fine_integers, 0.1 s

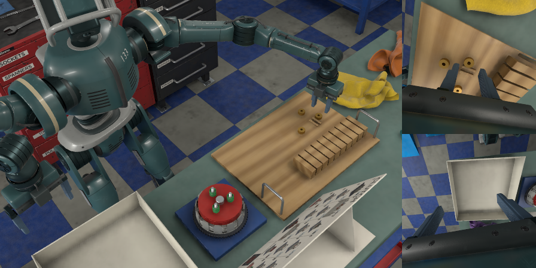R 360 -389 1187, 0 0 -100, 0 100 0, 110. L 539 533 932, -1 0 -100, 100 5 -1, 41. Base. Camera 1023 -509 2032, -49 46 -74, 73 68 -6
36045,-38905,118696,2,31411,19,11000,53856,53265,93238,-21596,-22788,85,4084,0,0,0

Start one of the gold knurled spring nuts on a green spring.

36026,-38907,118695,2,31411,20,11000,53855,53261,93238,-21571,-22796,35,4084,2,24,1
